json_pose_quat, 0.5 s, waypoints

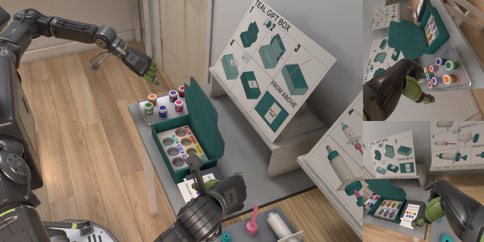R 499 -319 246, 5 74 -67, 100 -8 -1, 65, tips 15 -7 124, 16 101 125, 6 44 74, -10 40 66, -21 39 59. L 512 286 137, 54 20 -82, -35 94 0, 51, tips 15 0 125, 15 -88 126, 6 -44 75, -10 -40 66, -22 -39 60. Base. Camera 227 -794 951, 26 68 -68, 93 -36 -1
{"right": {"position": [0.499, -0.319, 0.246], "rotation": [0.280, -0.671, -0.619, -0.298], "gripper": 0.065, "thumb": [0.015, -0.007, 0.124], "index": [0.016, 0.101, 0.125], "middle": [0.006, 0.044, 0.074], "ring": [-0.010, 0.040, 0.066], "little": [-0.021, 0.039, 0.059]}, "left": {"position": [0.512, 0.286, 0.137], "rotation": [0.298, -0.168, 0.938, 0.053], "gripper": 0.051, "thumb": [0.015, 0.000, 0.125], "index": [0.015, -0.088, 0.126], "middle": [0.006, -0.044, 0.075], "ring": [-0.010, -0.040, 0.066], "little": [-0.022, -0.039, 0.060]}, "base": [0.000, 0.000, 0.000]}

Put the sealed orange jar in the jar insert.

{"right": {"position": [0.510, -0.318, 0.227], "rotation": [0.279, -0.671, -0.619, -0.298], "gripper": 0.064, "index": [0.016, 0.100, 0.125]}, "left": {"position": [0.523, 0.285, 0.117], "rotation": [0.298, -0.168, 0.938, 0.050], "gripper": 0.030, "thumb": [0.015, -0.013, 0.125], "index": [0.015, -0.074, 0.126], "middle": [0.006, -0.043, 0.075], "ring": [-0.010, -0.040, 0.067], "little": [-0.021, -0.039, 0.060]}, "base": [0.000, 0.000, -0.001]}
